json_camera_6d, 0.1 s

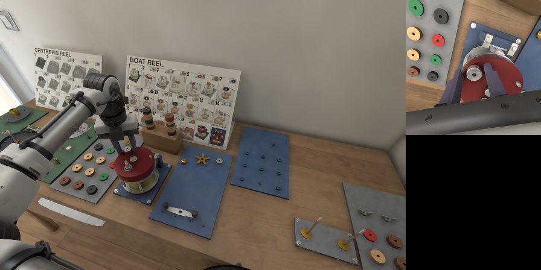R -250 44 636, 0 73 68, 98 -15 16, 37. Base. Head 18 43. Camera 603, 0 -73 -68
{"arm": {"position": [-0.250, 0.044, 0.636], "rotation": [-0.220, -0.665, 0.714, 0.975, -0.151, 0.160], "gripper": 0.037}, "base": [0.000, 0.000, 0.000], "head": [0.315, 0.749]}

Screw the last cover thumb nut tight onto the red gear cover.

{"arm": {"position": [-0.249, 0.037, 0.629], "rotation": [-0.220, -0.665, 0.714, 0.976, -0.151, 0.160], "gripper": 0.037}, "base": [0.000, 0.000, 0.000], "head": [0.313, 0.750]}
